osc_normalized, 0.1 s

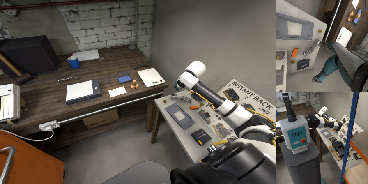R 406 -563 1022, 1 -75 -66, 62 52 -59, 96, tips 15 -20 118, 21 113 120, 4 115 121, -13 115 117, -28 112 97. Base. Head -26 46. Camera 65 -41 1537, 63 -30 -72, -44 -90 0

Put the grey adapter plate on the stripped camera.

[-0.034, 0.024, -0.037, 0.084, 0.077, 0.032, -1.00, 0.000, 0.000, 0.000, 0.000, 0.000, 0.000, 0.000, 0.000, 0.000, 0.000, 0.000, 0.000, 0.000, 0.000, 0.000, 0.000, 0.000, 0.000, 0.000, 0.000]
